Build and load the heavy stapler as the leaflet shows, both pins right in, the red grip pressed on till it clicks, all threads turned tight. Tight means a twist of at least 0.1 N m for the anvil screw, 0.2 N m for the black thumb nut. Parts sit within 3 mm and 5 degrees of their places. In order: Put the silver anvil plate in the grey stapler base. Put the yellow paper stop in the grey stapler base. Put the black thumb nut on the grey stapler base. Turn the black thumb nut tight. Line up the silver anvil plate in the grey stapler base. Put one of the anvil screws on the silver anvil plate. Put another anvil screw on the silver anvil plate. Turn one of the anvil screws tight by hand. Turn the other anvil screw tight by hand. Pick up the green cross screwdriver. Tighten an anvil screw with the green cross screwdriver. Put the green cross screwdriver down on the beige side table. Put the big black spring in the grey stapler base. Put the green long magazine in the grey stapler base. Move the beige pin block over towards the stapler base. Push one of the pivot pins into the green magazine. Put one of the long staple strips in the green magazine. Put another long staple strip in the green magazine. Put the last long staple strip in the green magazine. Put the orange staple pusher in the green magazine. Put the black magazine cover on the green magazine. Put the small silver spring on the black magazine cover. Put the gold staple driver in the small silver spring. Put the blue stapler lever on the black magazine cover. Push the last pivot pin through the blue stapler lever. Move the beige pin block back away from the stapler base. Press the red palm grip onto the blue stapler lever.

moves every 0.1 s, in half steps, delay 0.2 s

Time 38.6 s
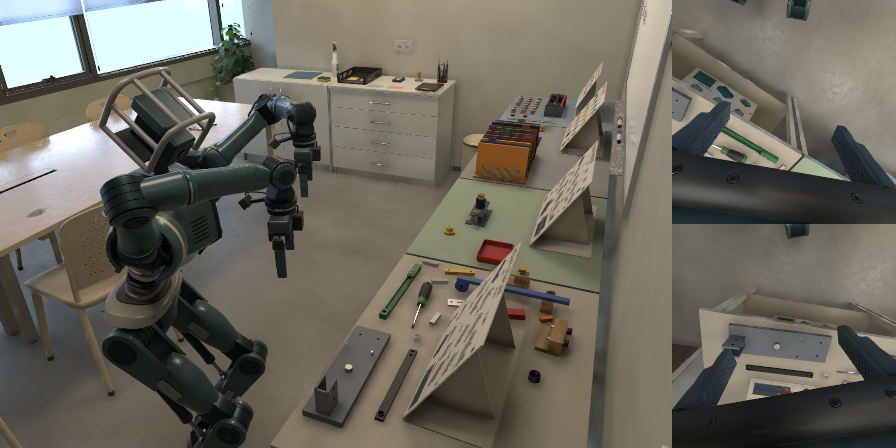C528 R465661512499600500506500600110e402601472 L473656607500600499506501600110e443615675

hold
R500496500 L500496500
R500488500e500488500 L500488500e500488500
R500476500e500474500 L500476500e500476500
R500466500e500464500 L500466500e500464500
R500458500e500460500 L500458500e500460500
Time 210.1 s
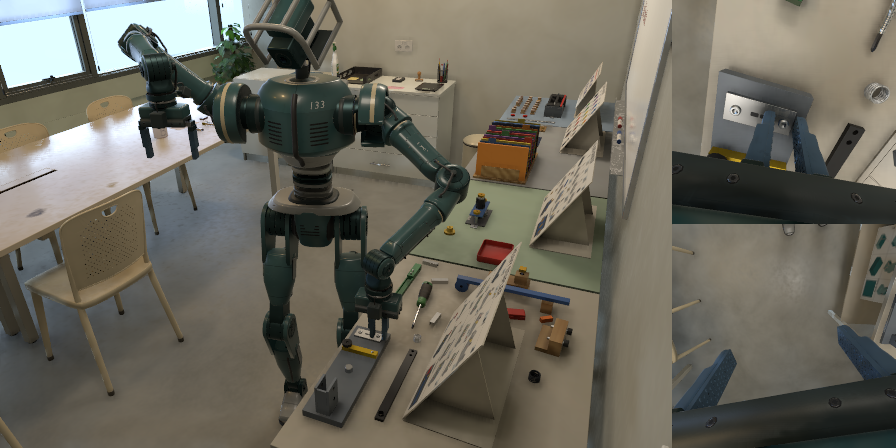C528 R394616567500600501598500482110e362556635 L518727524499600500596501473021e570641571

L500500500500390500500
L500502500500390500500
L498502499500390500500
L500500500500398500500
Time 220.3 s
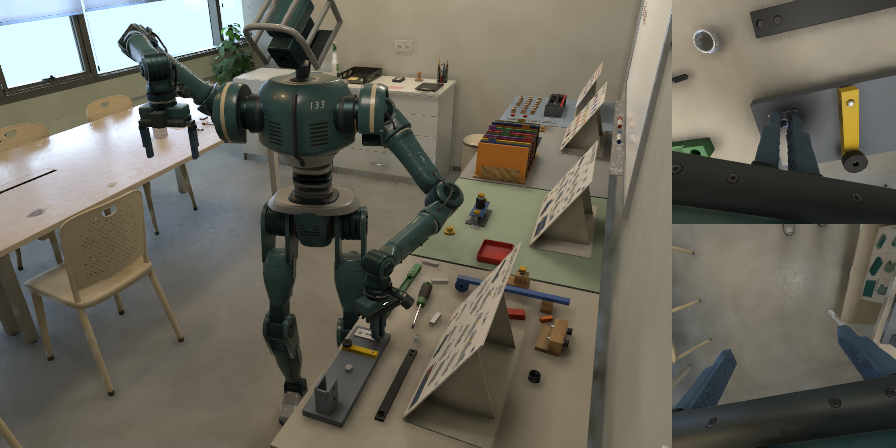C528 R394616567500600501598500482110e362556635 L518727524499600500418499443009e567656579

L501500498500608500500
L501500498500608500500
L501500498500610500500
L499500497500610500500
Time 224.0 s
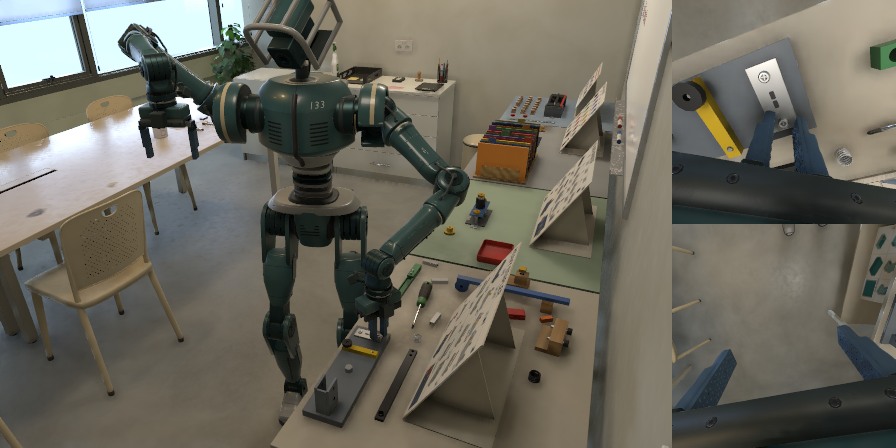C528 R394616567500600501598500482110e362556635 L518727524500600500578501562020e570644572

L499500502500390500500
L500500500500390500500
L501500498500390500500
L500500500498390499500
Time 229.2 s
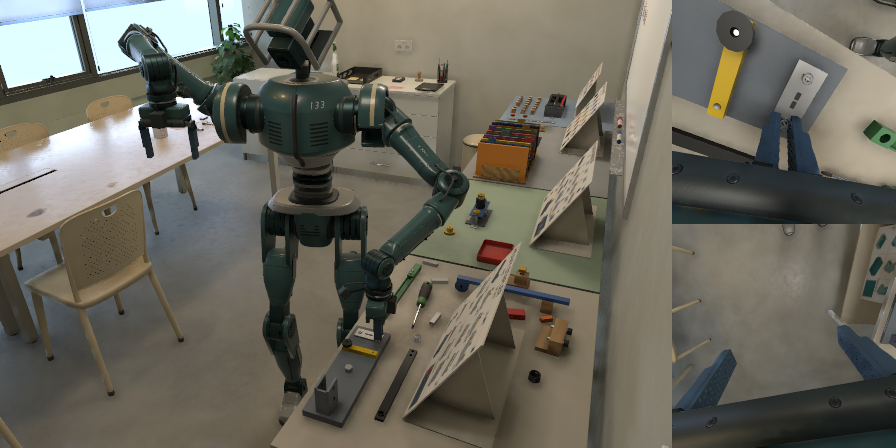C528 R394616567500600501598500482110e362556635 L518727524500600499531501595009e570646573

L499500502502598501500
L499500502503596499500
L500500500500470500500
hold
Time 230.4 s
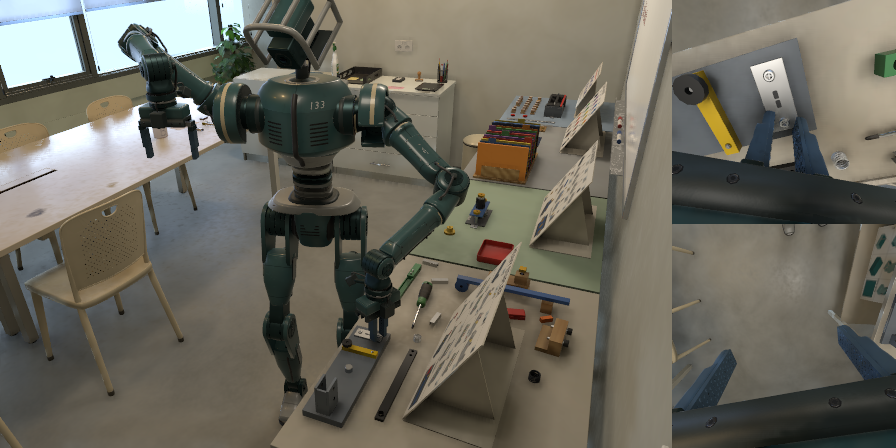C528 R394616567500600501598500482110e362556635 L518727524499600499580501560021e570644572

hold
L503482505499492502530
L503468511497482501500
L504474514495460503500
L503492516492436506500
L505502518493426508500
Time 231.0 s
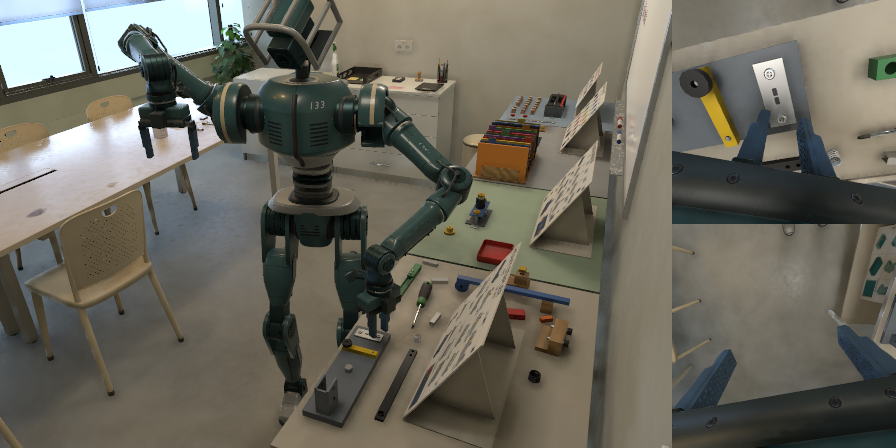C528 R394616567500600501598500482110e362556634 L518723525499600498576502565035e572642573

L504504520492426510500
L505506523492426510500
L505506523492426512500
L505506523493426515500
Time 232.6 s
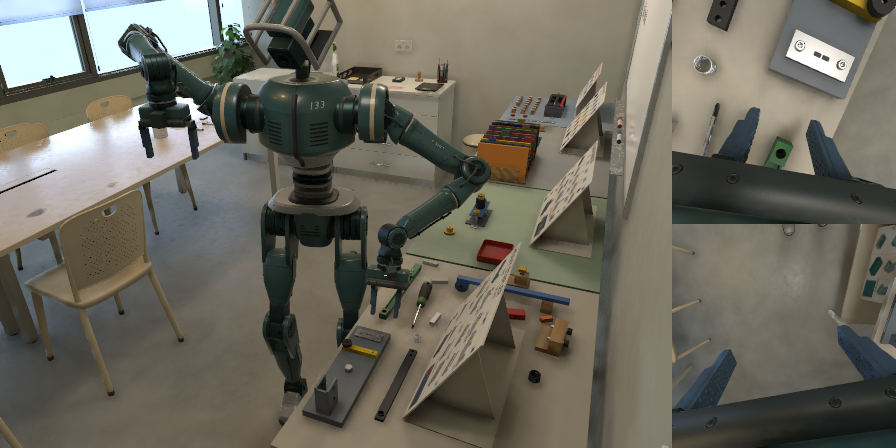C528 R394616567500600501598500482110e362556635 L524725543488594469404496526051e591646600

L518498523502432532500
L520498523501432534500
L522496524501434534500
L519496519501446528500
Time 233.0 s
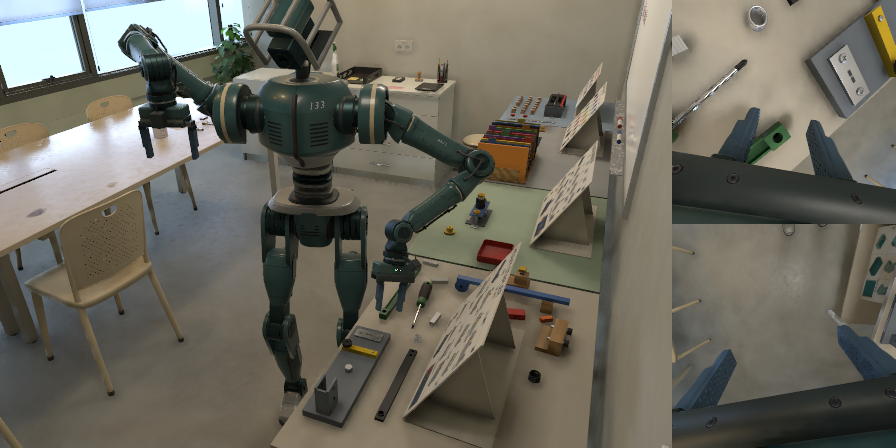C528 R394616567500600501598500482110e362556635 L528724549484591461409471469051e595644607

L514498515503458522500
L511498512502464520500
L511496512501466521500e505504542
L514496515503462524500e501518568
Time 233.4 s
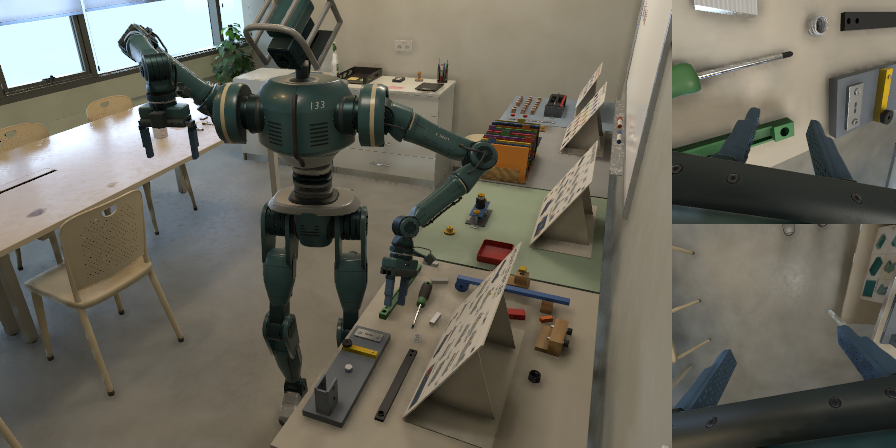C528 R394616567500600501598500482110e362556635 L532724553483588456435456438051e598640614

L517496518504456527500e497524579
L520494517503452530500e490526589
L524494518505444537500e475536614
L529492522505440542500e452546634
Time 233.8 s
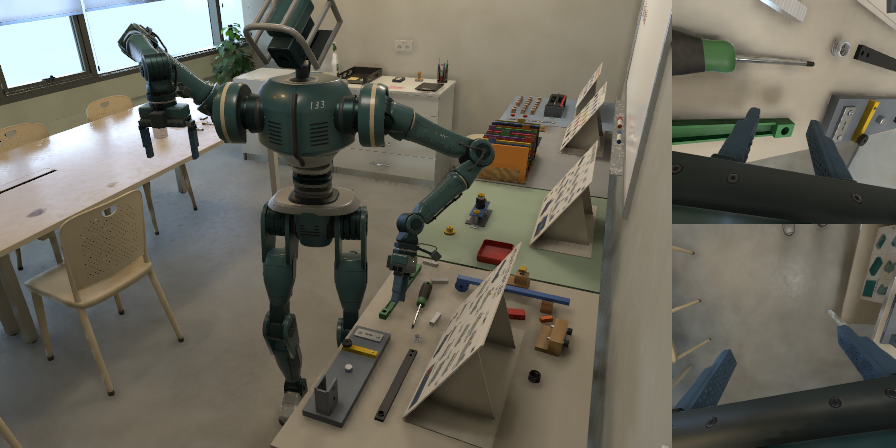C528 R394616567500600501598500482110e362556635 L535722557480585451469448421051e598643626

L532490523505440544500e433550636
L533490521507440544500e415548624
L531492521507440544500e422534599
L531492523508442547500e443510572
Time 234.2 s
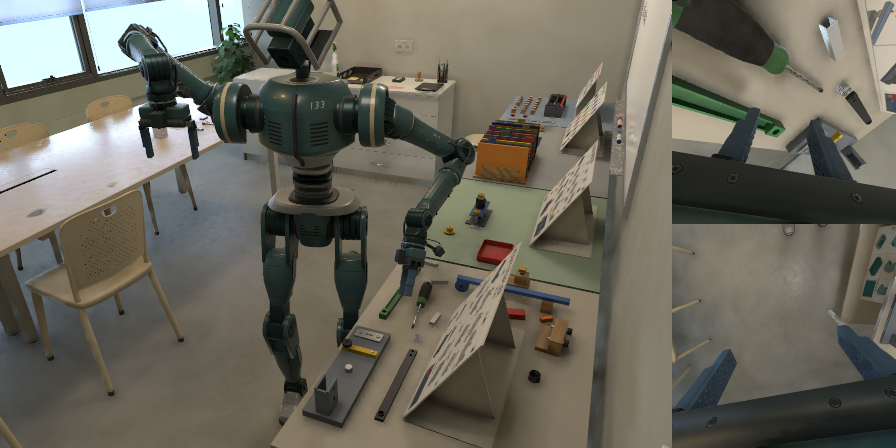C528 R394616567500600501598500482110e362556635 L542721562478581445522449417051e589651653

L531492523508444547500e452502558
L529492520507444549500e445508553
L529494520509446549500e441512546
L524502518507456542500e441518533
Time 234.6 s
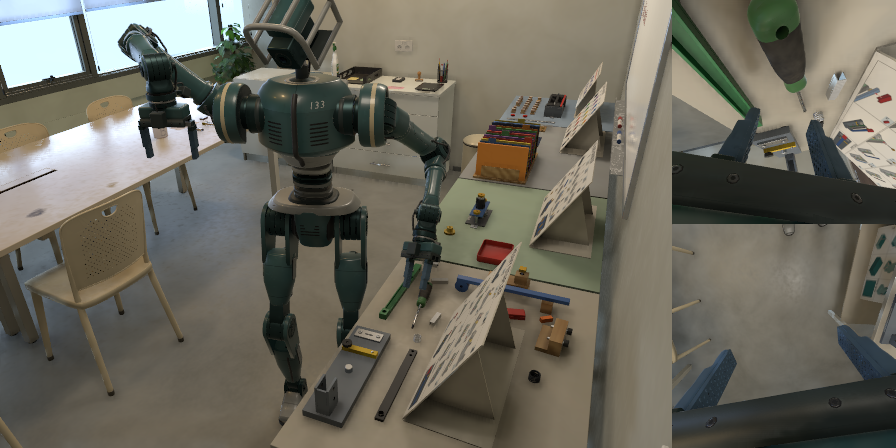C528 R394616567500600501598500482110e362556635 L549719567476576439571471436051e575655671

L515518511504474527500e461516517
L509524505503488511500e485510501
L504514501
L500504500
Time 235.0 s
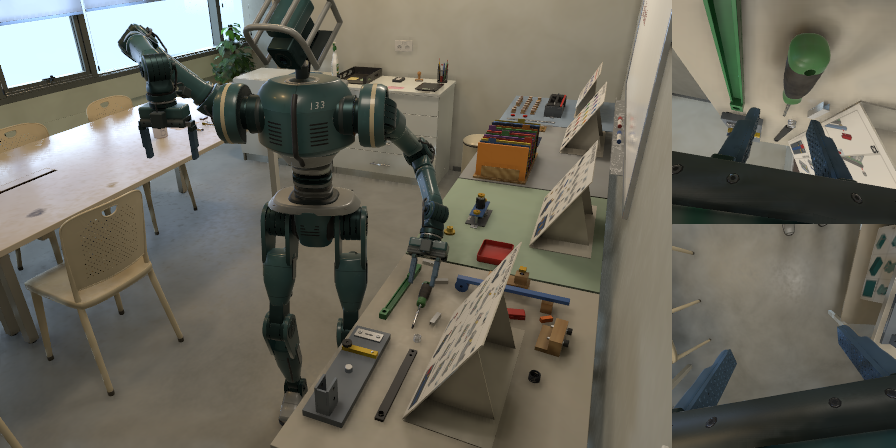C528 R394616567500600501598500482110e362556635 L554720571474571434593499462051e563658678

hold
hold
L506514502500498500500
L511528506498496499500
L509530505
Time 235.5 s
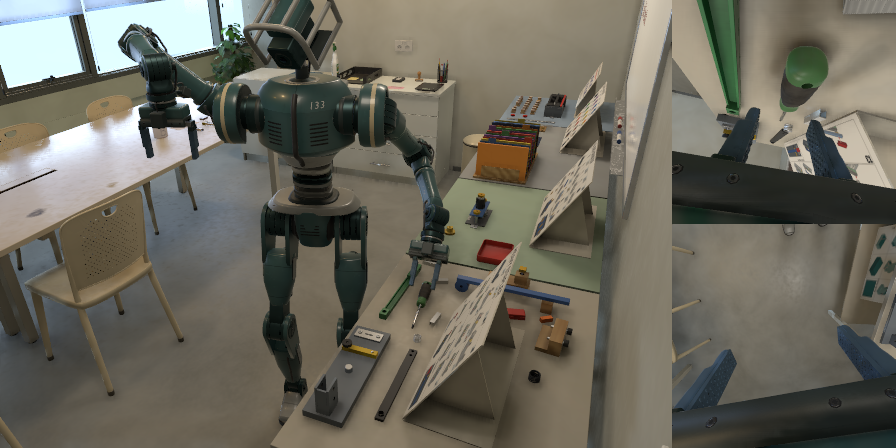C528 R394616567500600501598500482110e362556635 L555722571474571434593500464051e563659678

L503526503500498500500
L502524501
L502522501
L500512500
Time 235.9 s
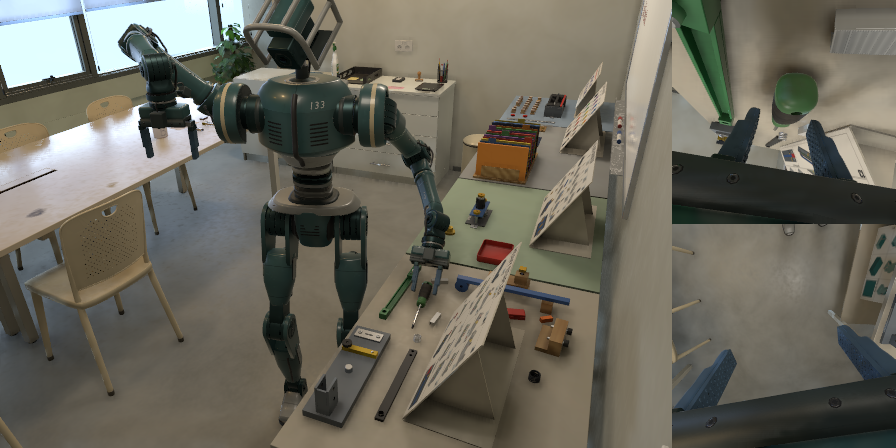C528 R394616567500600501598500482110e362556635 L556728572476570433594500466051e562660678

L500504500
hold
L500500500500500500473
hold
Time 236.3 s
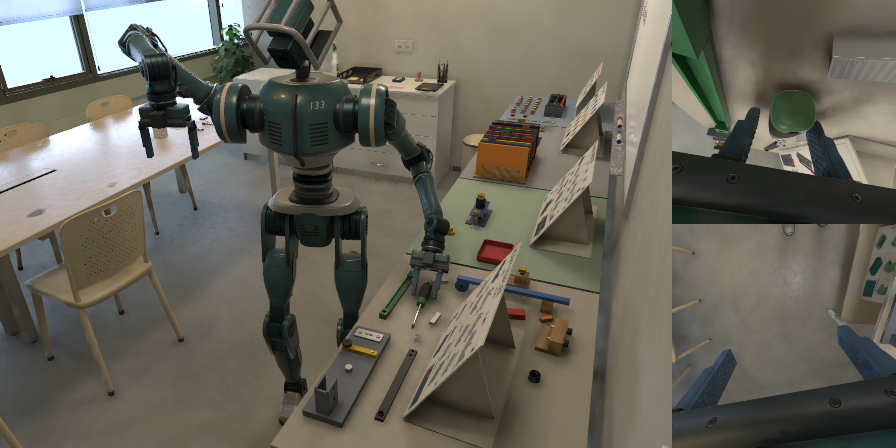C528 R394616567500600501598500482110e362556635 L557731572476571433594500466051e562661677

hold
hold
hold
hold
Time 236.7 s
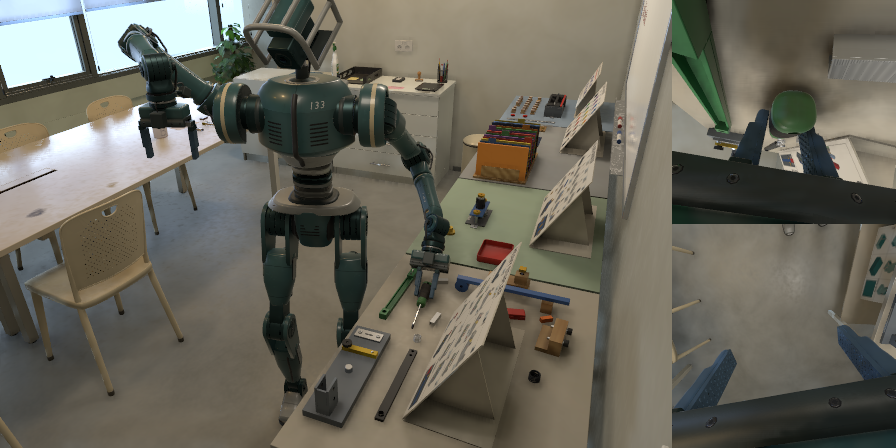C528 R394616567500600501598500482110e362556635 L557731572476571433594500466033e562661677

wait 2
L490478492498510493500
L475456481497522484500e516494495
L450448465494540473500e529502476
L432450450488556465500e538512454
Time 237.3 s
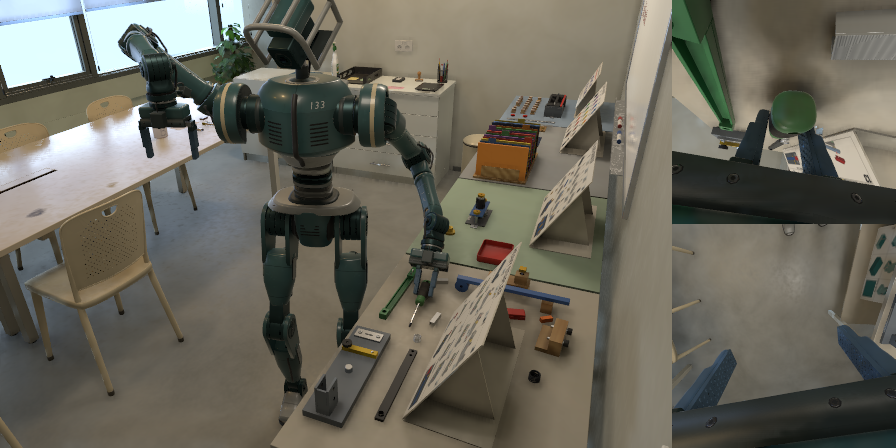C528 R394616567500600501598500482110e362556635 L556729572476571434593498463033e562661677

L426450444486564460500e544516435
L424450444483564461500e551514420
L426450444481566462500e554512406
L427450447481566462500e553504395
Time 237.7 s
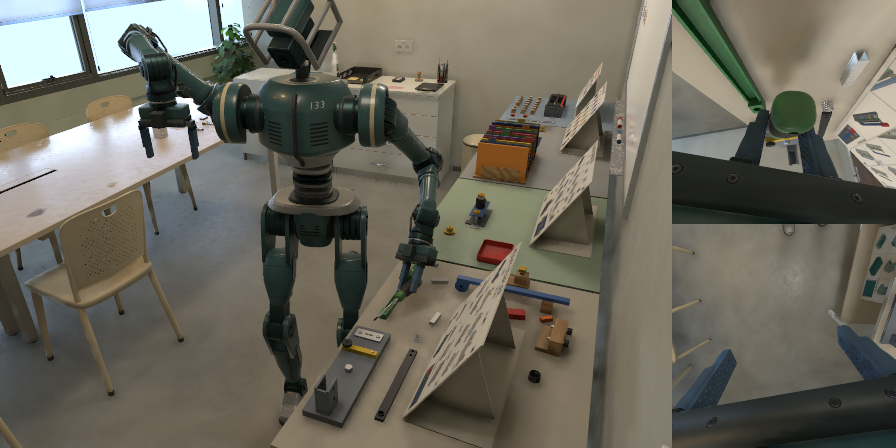C528 R394616567500600501598500482110e362556635 L542718561469574440569473432033e570663667

L433450453480566464500e553492389
L440448459479568468500e549480388
L446446466478568470500e546470391
L455444471476568469500e537462399
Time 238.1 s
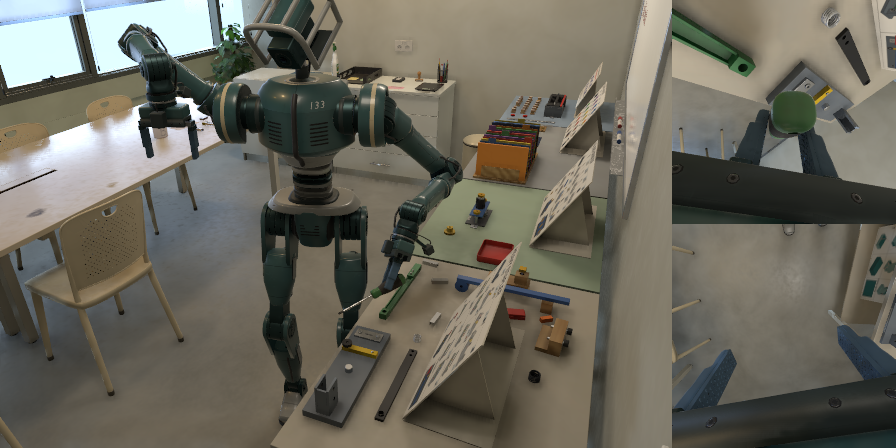C528 R394616567500600501598500482110e362556635 L525705548461576448510447416033e582664645

L465448478476568471500e532454414
L473452485475568475500e527450429
L478454491474568477500e523450442
L483452494471568478500e520452452
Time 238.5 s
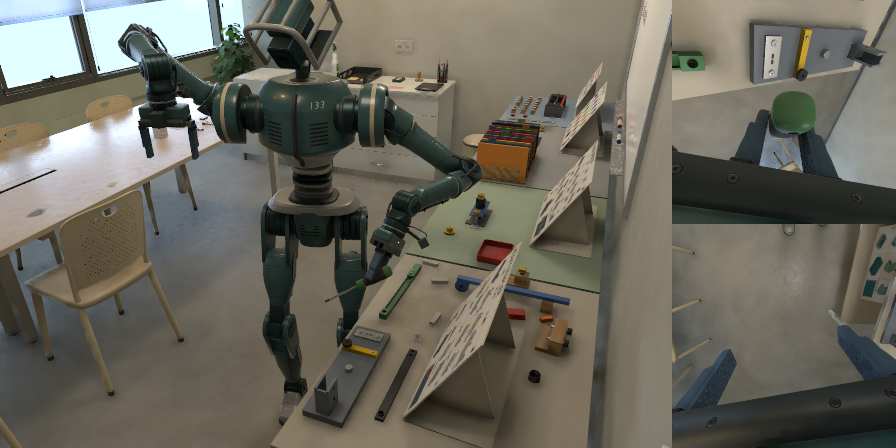C528 R394616567500600501598500482110e362556635 L515694542454578457455438436033e591656623

L487452500469568479500e518452464
L491452503469570479500
L496450505468570481500
L499450508468568483500
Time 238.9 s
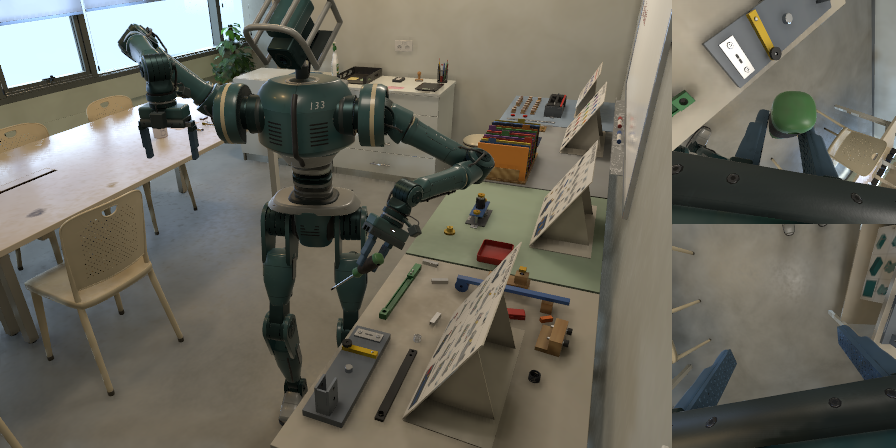C528 R394616567500600501598500482110e362556635 L512683541448578465422440483033e595645612

L501452509466568487500
L503458509466570489500
L503464505464570488500
L502470501461570490500
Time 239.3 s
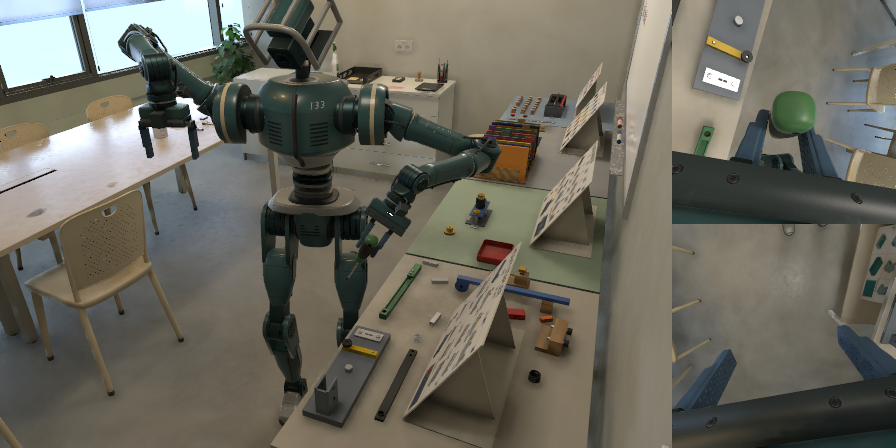C528 R394616567500600501598500482110e362556635 L511672543442577475421453540033e598636608

L503476499460568493500
L507486492461566496500
L515512461465558497500
L520542431472548497500
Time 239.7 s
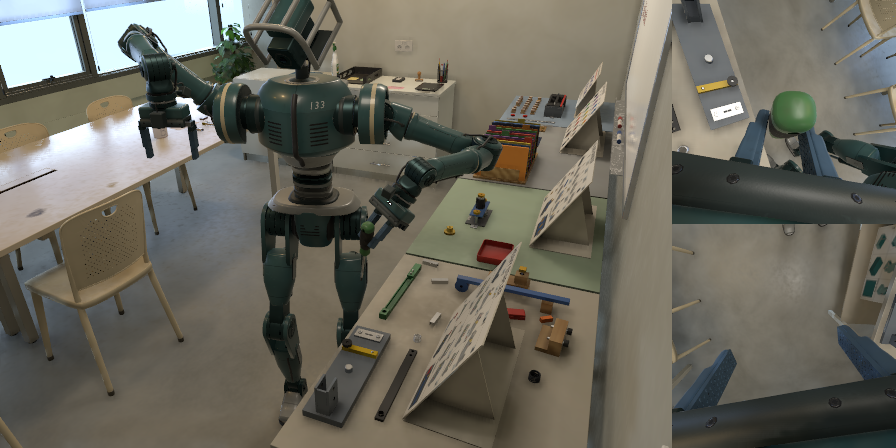C528 R394616567500600501598500482110e362556635 L512666543436576484452477585033e599633606

L520568418477538499500
L518580424481528500500
L514574452488516498500
L507556479494506498500
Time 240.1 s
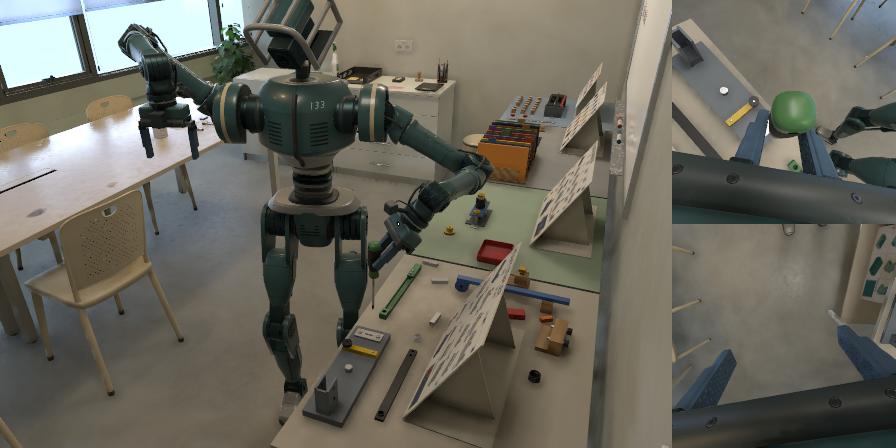C528 R394616567500600501598500482110e362556635 L516677529433574492483496599033e591645599

L502532494
hold
hold
hold
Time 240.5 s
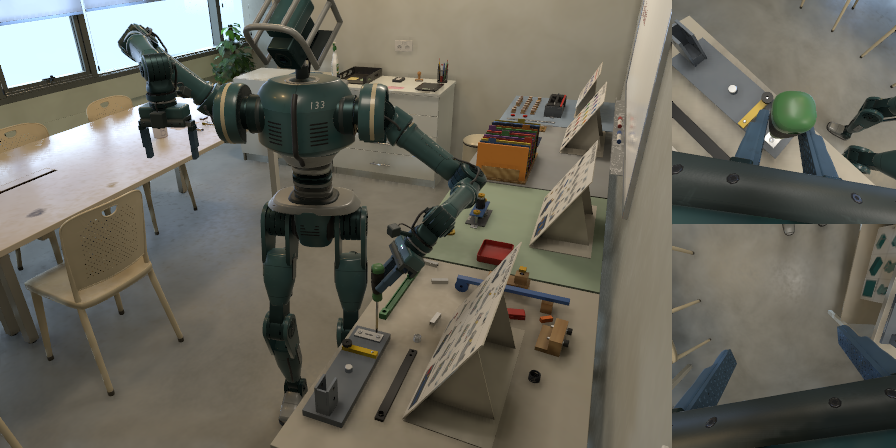C528 R394616567500600501598500482110e362556635 L518687524433574492488500599033e586651597

L502502501
L503506499503502499500
L503508499
L503508499500502500500
L503508499
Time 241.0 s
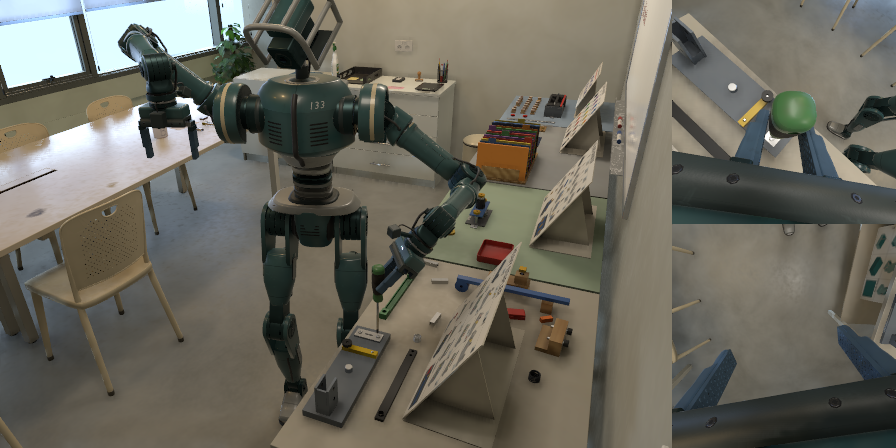C528 R394616567500600501598500482110e362556635 L518688524433574493489500599033e586651596

L500506500
L500506500
L500506500
L500506500
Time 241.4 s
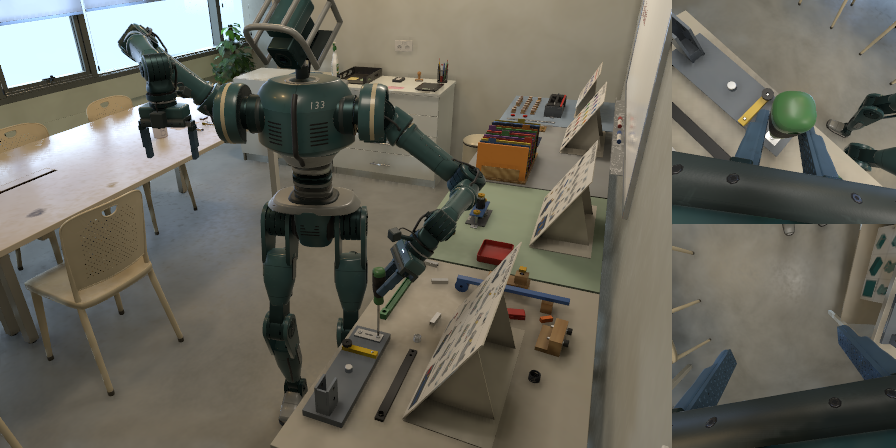C528 R394616567500600501598500482110e362556635 L518689524433574493490499599033e586651596

L500500500
hold
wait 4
L500500500500504500500
L500502500500514500500
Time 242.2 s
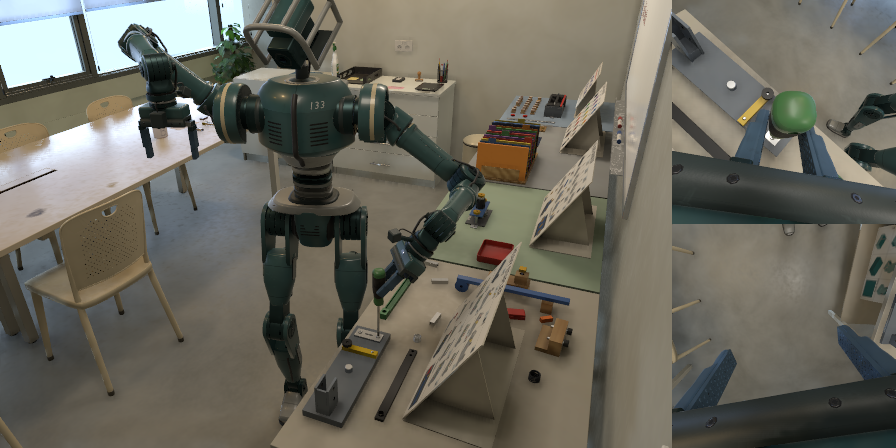C528 R394616567500600501598500482110e362556635 L518690524433574493490499599033e585652596

L500504500500522500500
L500504500500524500500
L500504500500526500500
L500504500500526500500
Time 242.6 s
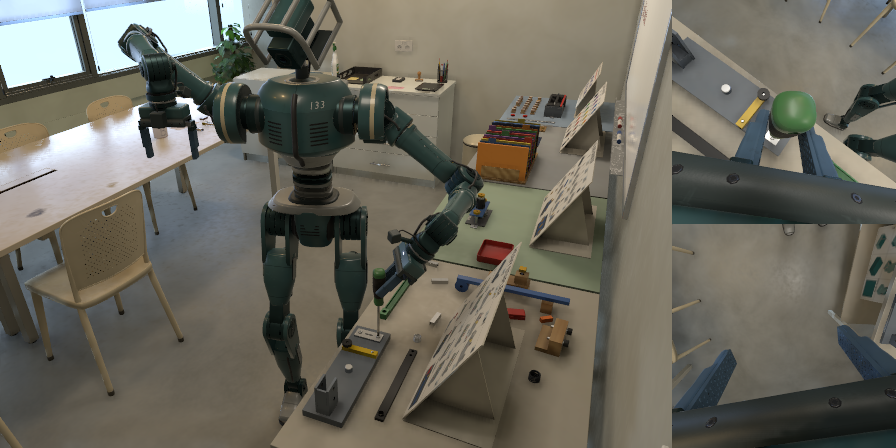C528 R394616567500600501598500482110e362556635 L518690524433574501501499600033e584652594

L500504500501526498500
L502504501501526498500
L502504501500526500500
L502504501500526500500
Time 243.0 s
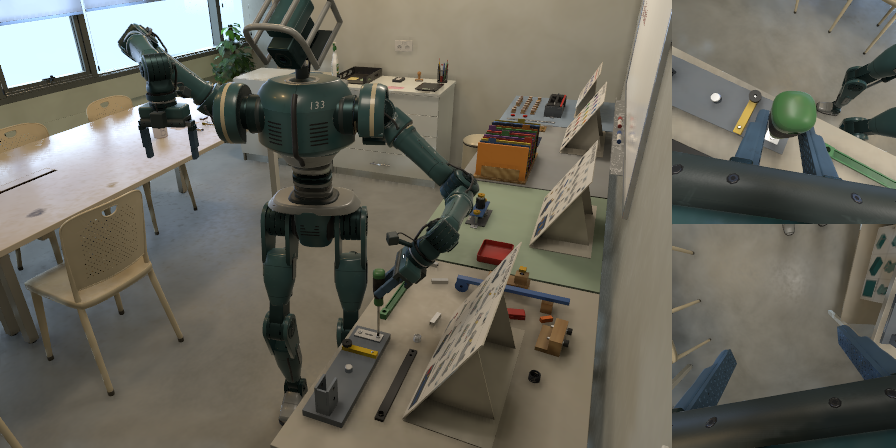C528 R394616567500600501598500482110e362556635 L518690524435574515521499598033e579652588

L500504500501526498500
L500504500501526498500
L502504501501526498500
L502504501498526499500
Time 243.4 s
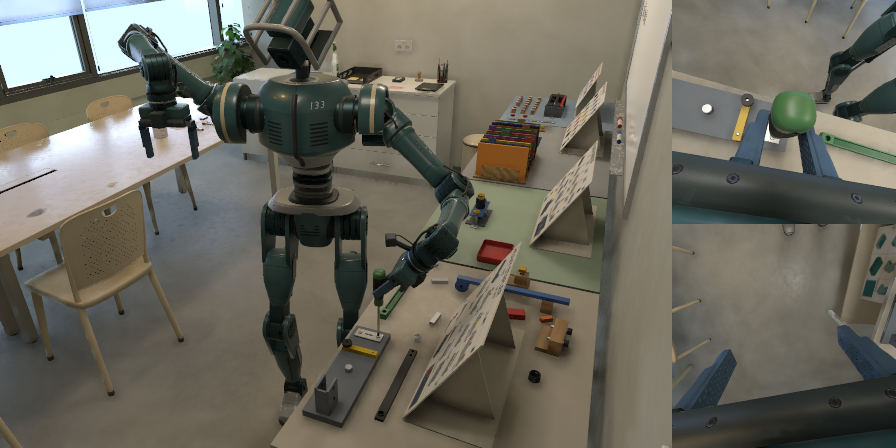C528 R394616567500600501598500482110e362556635 L518691524439574528540499592033e574652582

L502506501498524499500
L502504501501514498500
hold
hold
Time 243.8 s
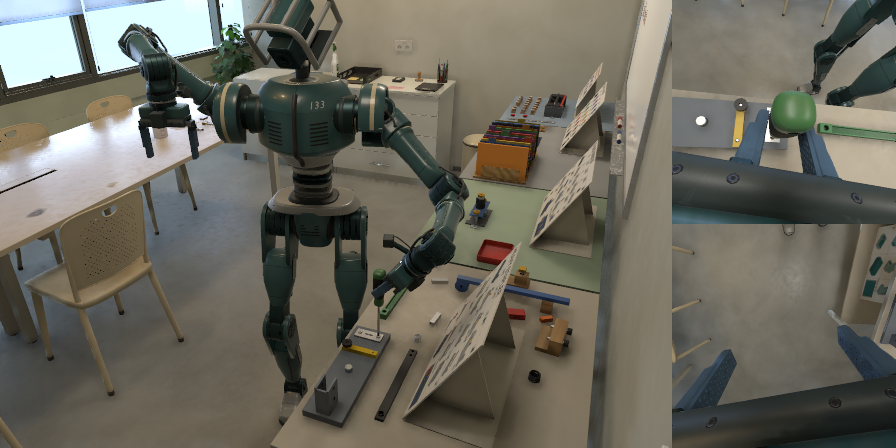C528 R394616567500600501598500482110e362556635 L518691524444574538555499583033e570650576

hold
L502506501499508497500
L502504501501516498500
L502504501501520498500
L502504501501524498500
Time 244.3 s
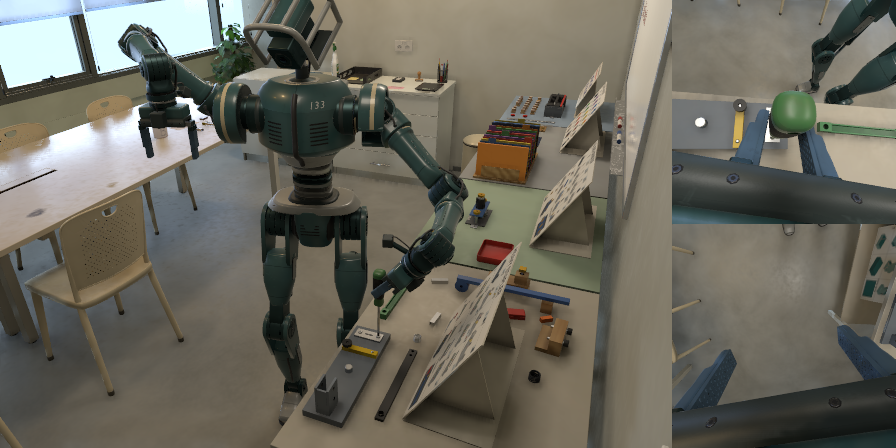C528 R394616567500600501598500482110e362556635 L518691524445574539557500582033e569650575

L502504501501524498500
L502504501499522497500
L502504501499516497500
hold
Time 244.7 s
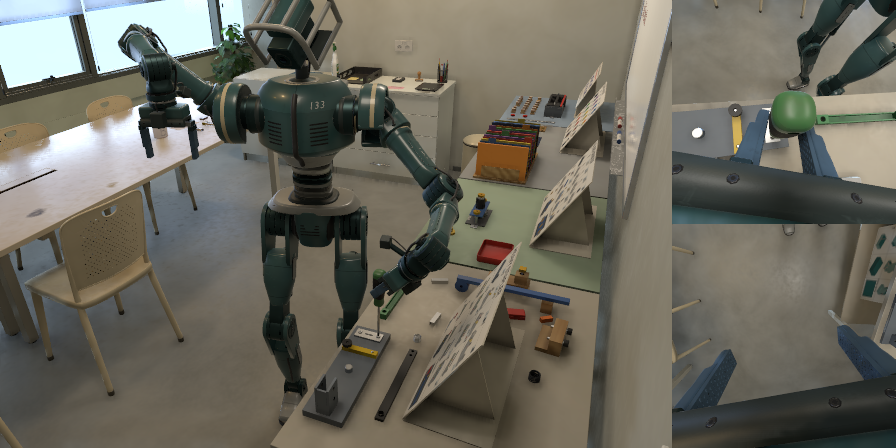C528 R394616567500600501598500482110e362556635 L518691524450574546568499574033e564648571

hold
L502498501501490498500e515496507
L501496503501482498500e531492514
L501488503500484500500
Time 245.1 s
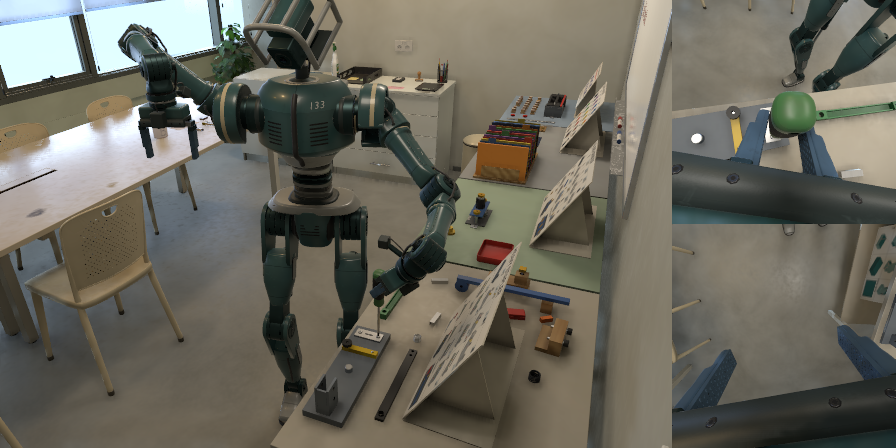C528 R394616567500600501598500482110e362556635 L518691524454574550573499568033e562647569

L499482502501488498500e523488507
L493480502498480493500e532482512
L491482503496466486500
L487482506494448481500
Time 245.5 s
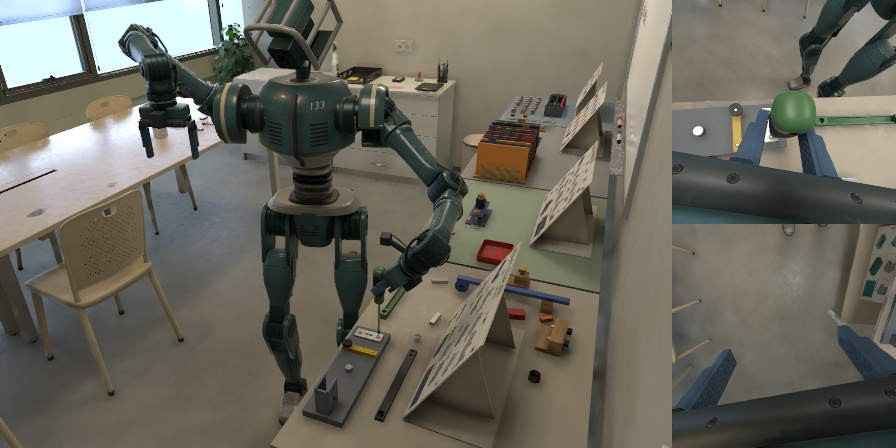C528 R394616567500600501598500482110e362556635 L518689524450574545566499575033e568646572

L482482509494434481500
L480486510492428485500e552498553
L480492510493426489500
L480498510494426494500
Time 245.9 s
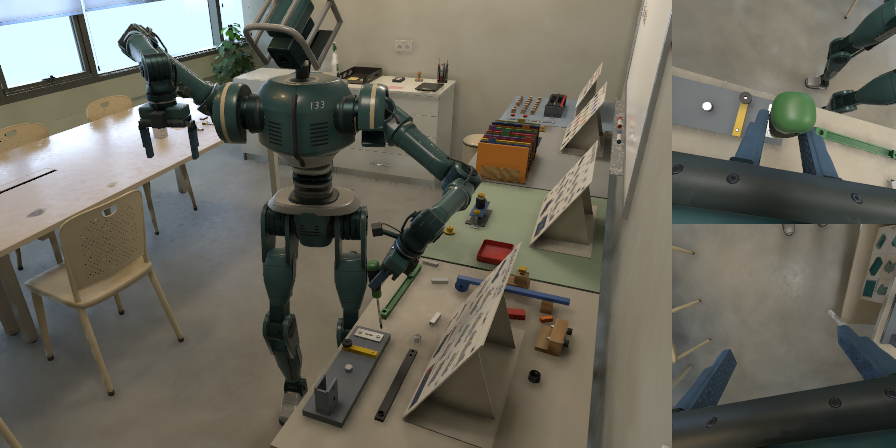C528 R394616567500600501598500482110e362556634 L515684525448583522532496594033e579643580

L482502509494426498500
L483506507492426504500
L485510506491426510500
L487512506489426513500
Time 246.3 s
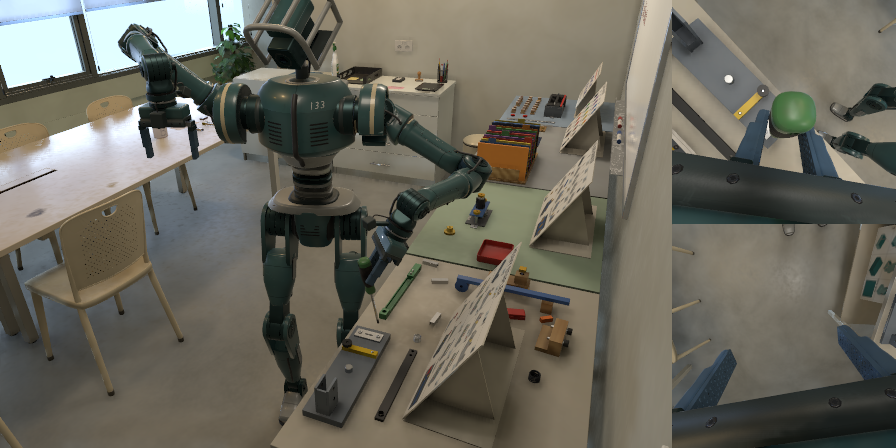C528 R394616567500600501598500482110e362556635 L511684527450586488477500597033e588641590

L487512506490430518500
L490508505490444518500
L492508504491460514500
L496504501495478509500
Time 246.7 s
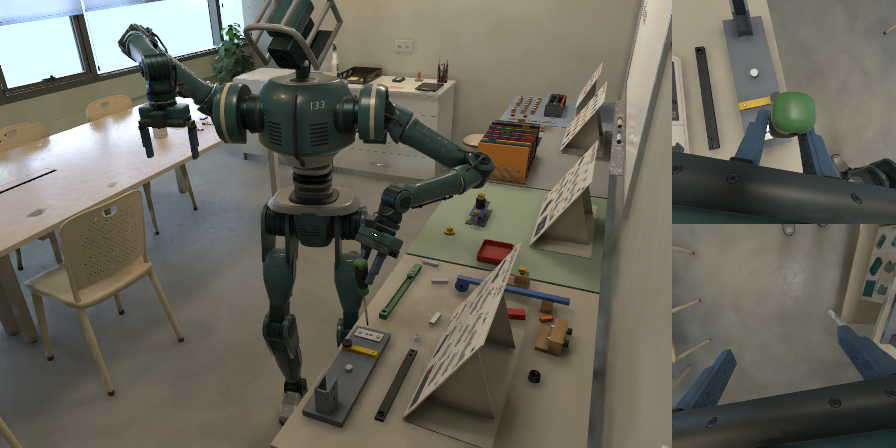C528 R394616567500600501598500482110e362556635 L508686529458579456429502571033e592643598

hold
hold
hold
L500504500
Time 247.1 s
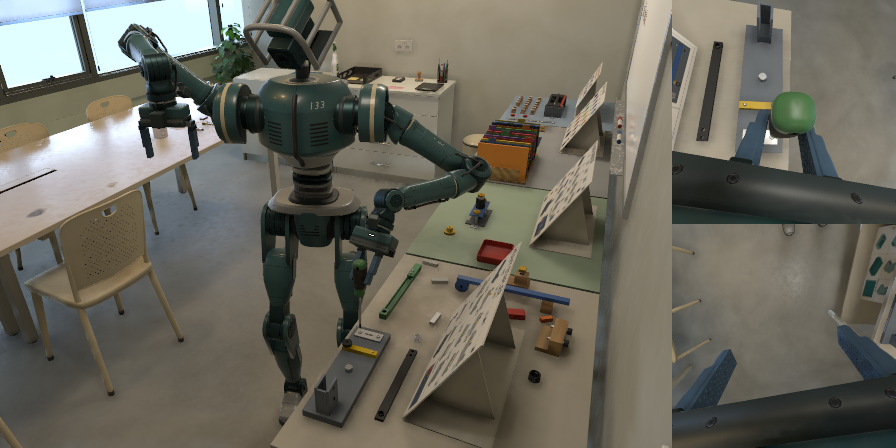C528 R394616567500600501598500482110e362556635 L507687529462574445417499556033e591647601

L501508498500498500500
L501510498
L500508500
L500508500
L500506500
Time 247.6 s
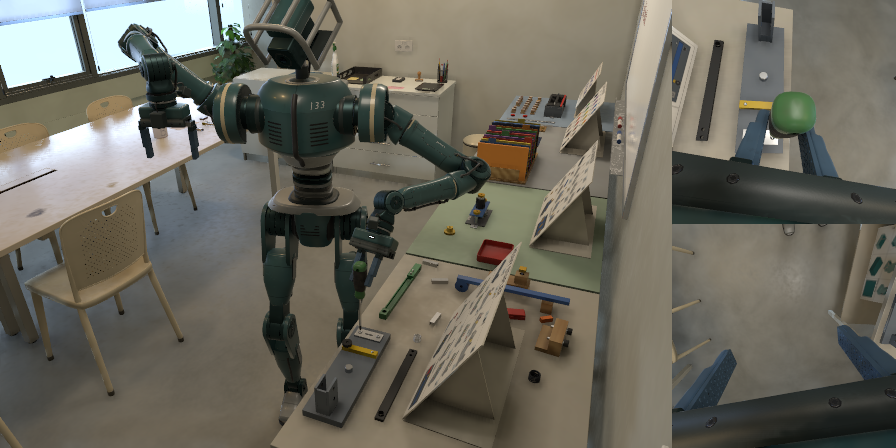C528 R394616567500600501598500482110e362556635 L507688529462574445417499555033e590648601

L500506500
L500506500
L500500500
hold
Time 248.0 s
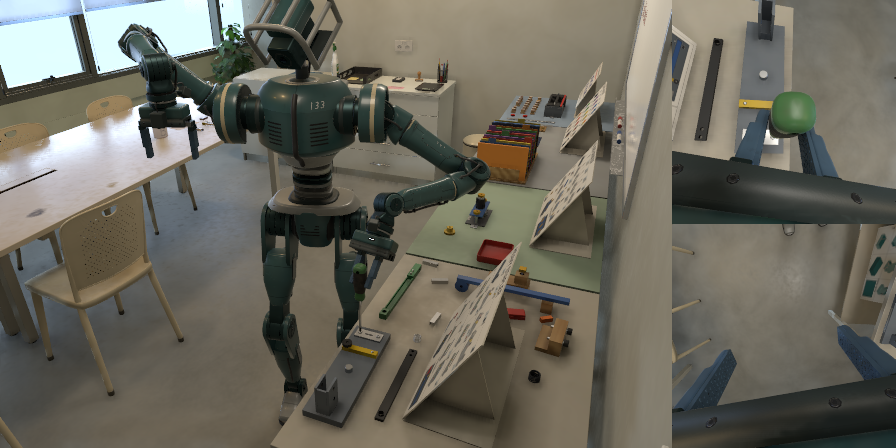C528 R394616567500600501598500482110e362556635 L507690529462574445417499555033e590648602

hold
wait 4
L500502500502506501500
L500504500502518501500
L499506502502524501500
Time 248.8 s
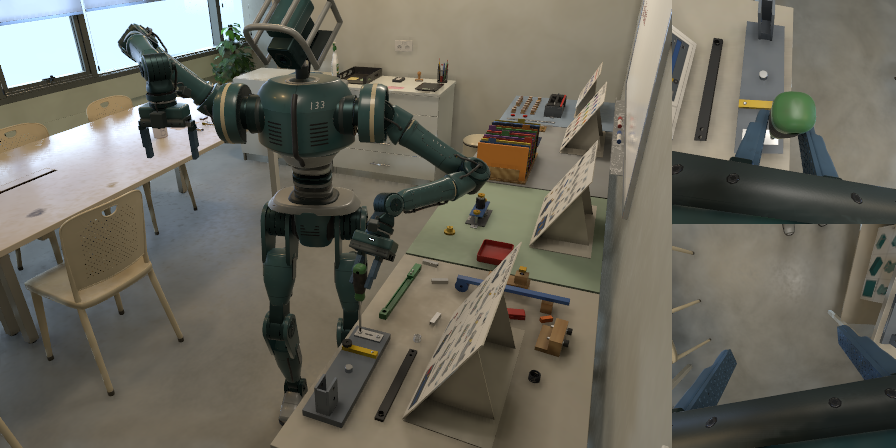C528 R394616567500600501598500482110e362556635 L507690529462574445417499555033e590648602

L499506502501526498500
L499506502503526499500
L502504501502526501500
L501504503502526501500
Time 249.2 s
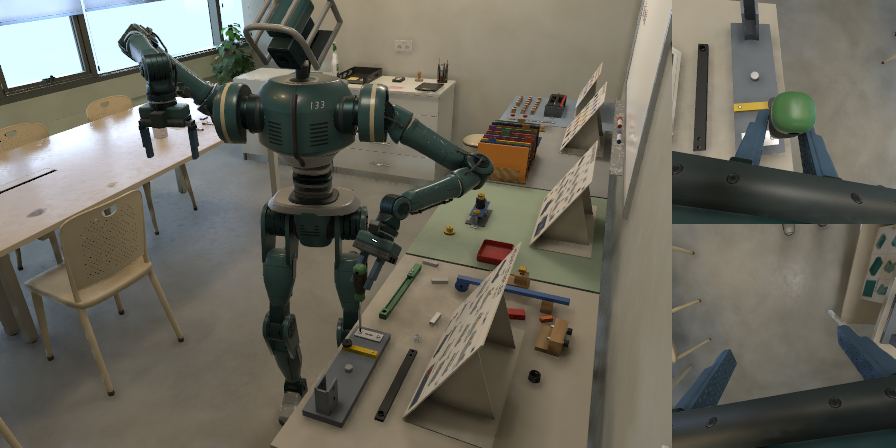C528 R394616567500600501598500482110e362556635 L507690529454574452427499568033e592644601

L499506502501526498500
L499506502501526498500
L501506503503526499500
L501506503503528499500
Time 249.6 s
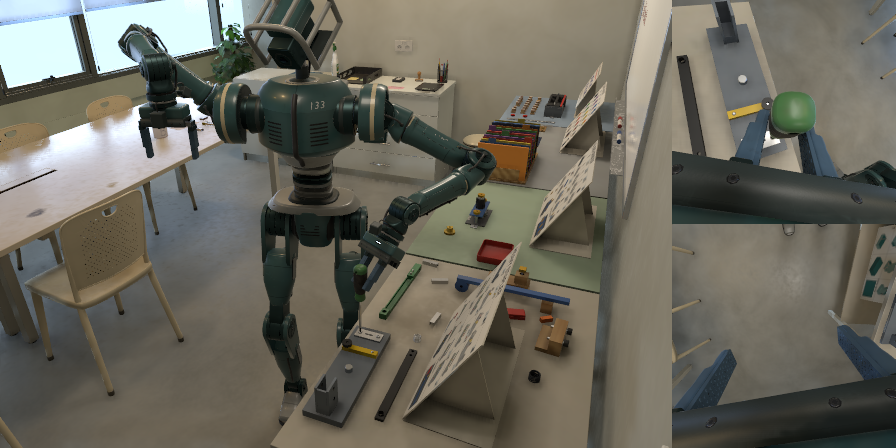C528 R394616567500600501598500482110e362556635 L507690529445574461441499581033e593641599

L499504502501528498500
L499506502501524498500
L499506502501518498500
L499506502501514498500
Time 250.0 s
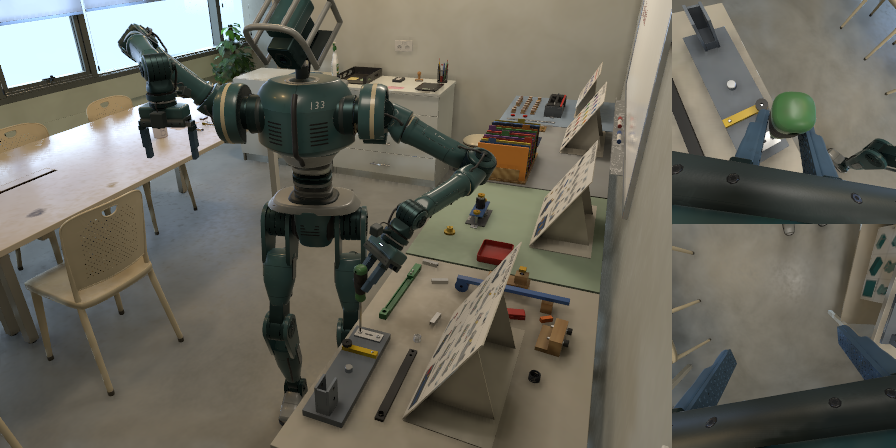C528 R394616567500600501598500482110e362556635 L507690529439574472457498590033e593640598

L499504502501512498500
L501506503501512498500
L501506503501512498500
L499506502501510498500
